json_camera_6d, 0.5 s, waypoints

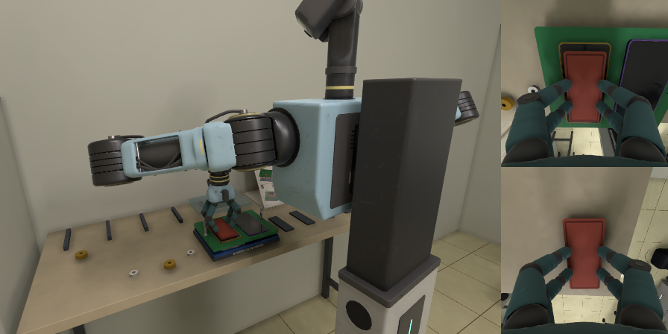R 586 105 1207, 2 96 27, 85 -16 51, 36, tips 18 -26 131, 19 26 131, -19 26 131, -19 -26 131. L -91 177 865, 1 96 27, 88 -14 46, 36, tips 19 26 131, 19 -26 131, -19 -26 131, -19 26 131. Base. Camera 1267, -1 -96 -27
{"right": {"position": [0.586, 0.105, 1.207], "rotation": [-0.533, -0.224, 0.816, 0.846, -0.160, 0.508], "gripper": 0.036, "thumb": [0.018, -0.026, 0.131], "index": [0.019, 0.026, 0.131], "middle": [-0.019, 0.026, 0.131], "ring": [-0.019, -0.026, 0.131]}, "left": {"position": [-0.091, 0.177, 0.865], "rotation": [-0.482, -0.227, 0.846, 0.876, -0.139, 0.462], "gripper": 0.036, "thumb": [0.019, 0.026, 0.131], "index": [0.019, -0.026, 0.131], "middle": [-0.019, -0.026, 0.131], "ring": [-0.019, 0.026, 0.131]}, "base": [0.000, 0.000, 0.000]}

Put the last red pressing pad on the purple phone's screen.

{"right": {"position": [0.468, 0.083, 1.167], "rotation": [-0.522, -0.228, 0.822, 0.853, -0.154, 0.499], "gripper": 0.021, "thumb": [0.018, -0.016, 0.129], "index": [0.019, 0.011, 0.127], "middle": [-0.019, 0.011, 0.127], "ring": [-0.019, -0.012, 0.127]}, "left": {"position": [-0.095, 0.159, 0.861], "rotation": [-0.524, -0.219, 0.823, 0.852, -0.150, 0.502], "gripper": 0.042, "thumb": [0.019, 0.028, 0.131], "index": [0.019, -0.027, 0.131], "middle": [-0.019, -0.028, 0.131], "ring": [-0.019, 0.028, 0.131]}, "base": [0.000, 0.000, 0.000]}
